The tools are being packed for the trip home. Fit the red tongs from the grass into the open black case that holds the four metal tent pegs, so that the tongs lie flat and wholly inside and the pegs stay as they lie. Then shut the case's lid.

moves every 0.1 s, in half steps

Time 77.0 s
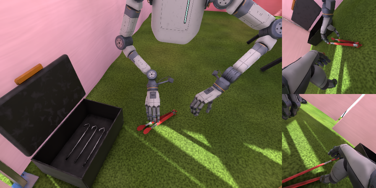C542 R522669393514595473492474404072t515503625i521590625m504590625r487590622l473592608e475599473 L576651385502597474600500509057t515490624i521417625m504417626r488417622l472415609e644564425

R491498494491466494500e460486492
R489500496491466494500e467486492
R488500494491466494500
R490500493491466494500
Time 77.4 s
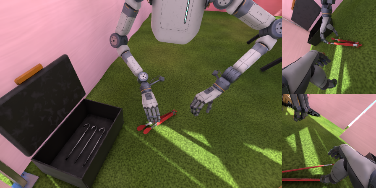C542 R521668392525593471516467407072t515503625i521590625m504590625r487590622l473592608e468596471 L576651385502597474600500509057t515490624i521417625m504417626r488417622l472415609e644564425

R492500493492466493500
R492502496492466493500
R490504497494466495500
R490510503494466495500
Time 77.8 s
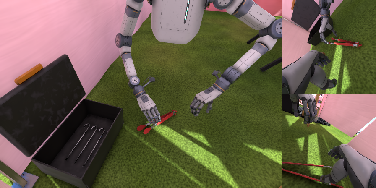C542 R519669391535590475538462416072t515503625i521590625m504590625r487590621l472592608e474599476 L576651385502597474600500509057t515490624i521417625m504417626r488417622l472415609e644564425

R491510494491466494500
R495518496492470493500
R496526495495476494500
R500532497496484495500
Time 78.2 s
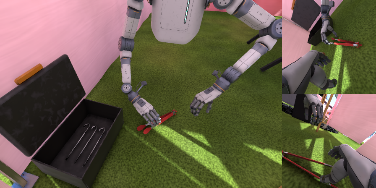C542 R518674390544587479552456427072t515503625i521590625m504590625r487590621l472592608e478600467 L576651385502597474600500509057t515490624i521417625m504417626r488417622l472415609e644564425

R502534499498492497500
R500532500499496498500
R500526500
R500520500
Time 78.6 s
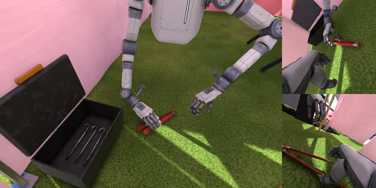C542 R518679390547586478553453429073t515503625i521590625m504592625r487590621l472592608e483601459 L576651385502596474600500509057t515490624i521417625m504417626r488417622l472415609e644564425

R500516503
Rm500497501
hold
R498510504m499494501
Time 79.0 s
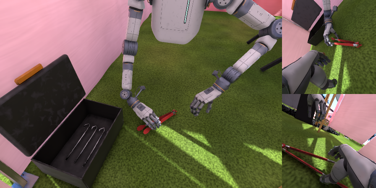C542 R519680390547586478553453429074t515503625i521590625m505595625r487590621l472592608e484601457 L576651385502596474600500509057t515490624i521417625m504417626r488417622l472415609e644564425

hold
R498508504m499492501
Rt500503500i500495500m499497501r500495500l500497501
R501506504m499499500
R504502505t500503500i500495500m499500500r500495500l500493501
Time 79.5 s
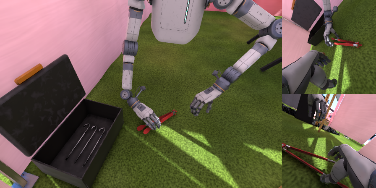C542 R519681390547586478553453429071t515505625i521586625m504596625r487587621l472590609e484601457 L576651385502597474600500509057t515490624i521417625m504417626r488417622l472415609e644564425

Rt500503500i500495500m499500500r500495500
R501502502t500499500i500495500r500495500l500495500
R500504500t500498500i500495500r500495500l500496500
Ri500495500r500495500l500496500
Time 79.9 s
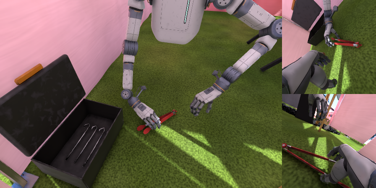C542 R519681391546586479553454429069t515505625i521580625m504597625r487581622l473583609e484601457 L576651385502597474600500509057t515490624i521417625m504417626r488417622l472415609e644564425

R500502500i500495500r500495500l500496500
R500504500t500499500i500495500r500495500l500496500
Ri500495500r500495500l500496500
R500504500t500499500i500495500r501500500l500496500
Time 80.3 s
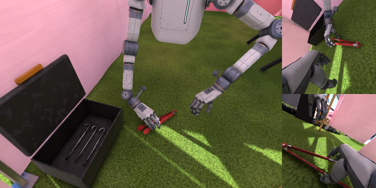C542 R519681390546586479553454429067t515504625i521574625m504597625r487577622l473578609e484601456 L576651385502597474600500509057t515490624i521417625m504417626r488417622l472415609e644564425

R498504501i500495500r500501500l500496500
R498506501i500495500m501500500l500501500
Rt500503500i500499500m501499500r500502500l500505500
Rt500513500i500494499m500496500
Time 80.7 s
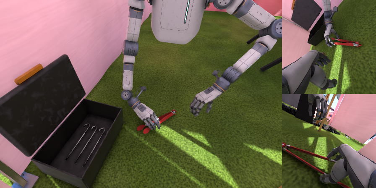C542 R519682390546586479553454429065t516504625i521571626m504597625r487578622l473578609e485600456 L576651385502596474600500509057t515490624i521417625m504417626r488417622l472415609e644564425

Rt501525498i500488497m500493500r500501500l500503500
Rt501531495i499483495m500490499r500498500l500499500
Ri499483495m500491500l500499500
Rt502532493i499477493m499486499r500496499
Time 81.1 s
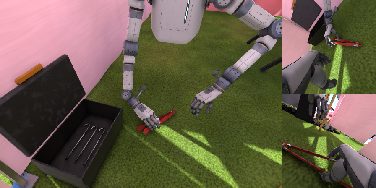C542 R519682390546586479553454429055t515512625i521572625m505593625r488578622l473580609e485600455 L576651385502597474600500509057t515490624i521417625m504417626r488417622l472415609e644564425

Ri499475493r500495499l500499500
Rm499489499
Rm499491499
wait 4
R497498500
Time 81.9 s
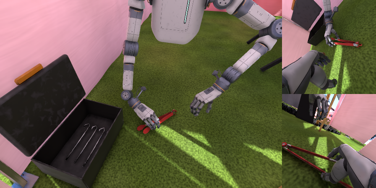C542 R520682390546586479554454429053t515512624i520571626m505589625r487576621l473580609e485600455 L576651385502597474600500509057t515490624i521417625m504417626r488417622l472415609e644564425

R499496498
R499492498
R499488496
R499486496t503531493i501480493r500497500l500499500
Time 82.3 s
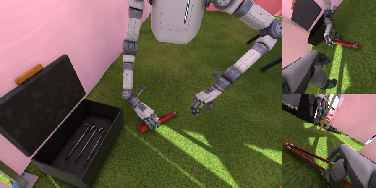C542 R520681390546587480554455429031t516526623i520558623m505586625r487573621l473580609e484601458 L576651385502597474600500509057t515490624i521417625m504417626r488417622l472415609e644564425

R500484493t503531492i500482495m499487499
R498484497t501521494i500483495m498486498r500497500
R499480496t500521494i499481495m498486498r500497500l500499500
R500482497t499522493i500476492
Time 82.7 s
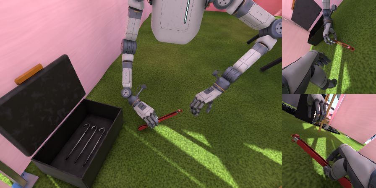C542 R519678390545587480553455428020t518529623i519558625m504571623r487569621l473578609e482601460 L576651385502597474600500509057t515490624i521417625m504417626r488417622l472415609e644564425

R503484498t499522493i500476491m500496500r500497500
R503484500t499524492i501475490m501496500l500499500
R504484499t499527491i500475490m501496500r500498500
R506484498t499528490i499477491r500498500
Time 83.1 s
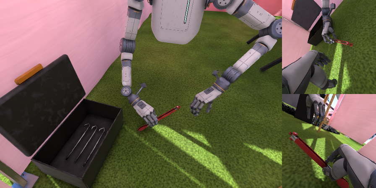C542 R519676390545587479553455428018t518527624i520553626m504567623r488567621l473577609e480601463 L576651385502597474600500509057t515490624i521417625m504417626r488417622l472415609e644564425

R506484498
R502486499t501522491i499487494m500497500r500498500l500499500
R500492503i499488494r500498500
R500492500t501494504i500504501m499500502r500497501l500496500
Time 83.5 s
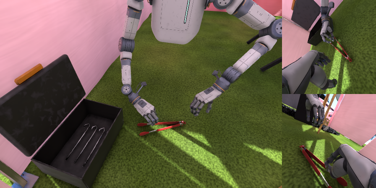C542 R520673390546586479553454429000t514540621i520547624m505564623r488565621l473576609e479600465 L576651385502597474600500509057t515490624i521417625m504417626r488417622l472415609e644564425

Rt501495504m499499502r500497501l500496500
Rt501497503m500498502r500496501l500496500
R500500500t500503501m500496501r500495500l500495500
Rt500505500m500495500r500494500
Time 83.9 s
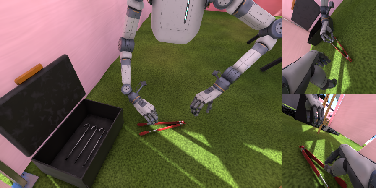C542 R520672390546586479553454429004t515537625i521551625m504562626r488560622l473571609e478600465 L576651385502597474600500509057t515490624i521417625m504417626r488417622l472415609e644564425

Rt500505500m500494500r500494500l500495500
R500500500500502500500t500491500i501511501m500504500r500507500l500497500
R504500499501506502500t500478500i501525500m500516500r500519500l500510500
R510498500502512503500t500473500i500527501m500523500r500526500l499518500
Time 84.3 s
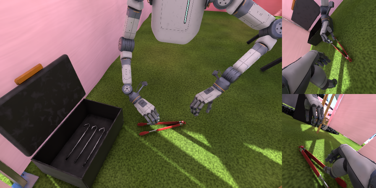C542 R520672390545587478551455427026t515526625i521566626m504569626r487569622l472573610e478600466 L576651385502597474600500509057t515490624i521417625m504417626r488417622l472415609e644564425

R516496501502520506500t500479500i500518500l500516500
R521494502502526506500t500489499i500512499m500511499r500510499
R526492501503532508500i500506499
R527492500503534508500m500502500
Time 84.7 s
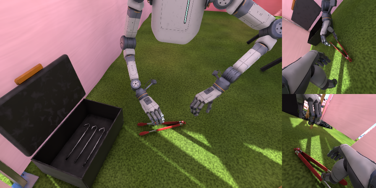C542 R525671390535589472537459417057t515511624i521583625m504583625r487583621l472585610e480601473 L576651385502597474600500509057t515490624i521417625m504417626r488417622l472415609e644564425

R529492499502536509500
R530490497503536508500
R528492497508530507500
R523500498513522508500
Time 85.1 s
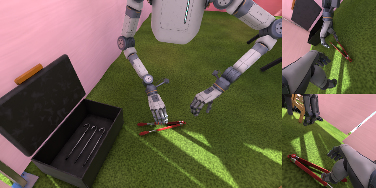C542 R531669389523592469518464408058t515511624i521583625m504583625r487583621l472585610e478600473 L576651385502597474600500509057t515490624i521417625m504417626r488417622l472415609e644564425

R525506497520514507500
R526508495524506505500
R528510494527502503500
R526512495528500501500
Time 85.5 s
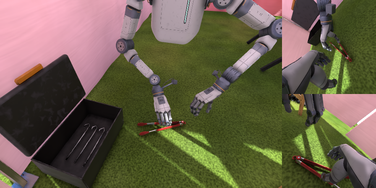C542 R536672389518597485515482403058t515511624i521583625m504583626r487583621l472585610e477600462 L576651385502597474600500509057t515490624i521417625m504417626r488417622l472415609e644564425

R526514495528500501500
R524518495526500501500
R518526497520500500500
R510534497513500501500
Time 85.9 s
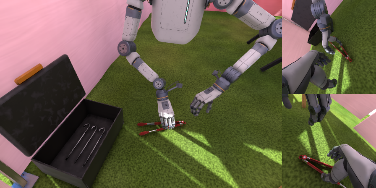C542 R541677389517598501515499401058t515511624i521583625m504583626r487583621l472585610e481599452 L576651385502597474600500509057t515490624i521417625m504417626r488417622l472415609e644564425

R506538498
R502540499
R500536500
R501528502
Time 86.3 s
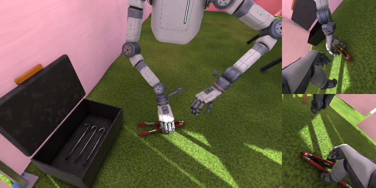C542 R541685388517598503515500401058t515511624i521583625m504583626r487583621l472585610e487599450 L576651385502597474600500509057t515490624i521417625m504417626r488417622l472415609e644564425

R501518502
R500512500
hold
hold
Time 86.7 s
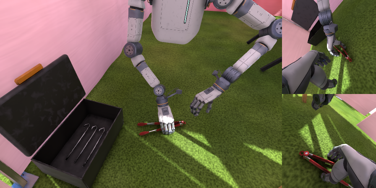C542 R541686388517598502515499401057t515511624i521583625m504581625r487583621l472585610e489600450 L576651385502596474600500509057t515490624i521417625m504417626r488417622l472415609e644564425

R498502504t500503500i500497500m500499501r500498500l500499500
R499500506t500506500i500489500m500496501r500489500l500490500
R498498507
R498496507t500505500i500495500m500495500r500495500l500497499e488496497
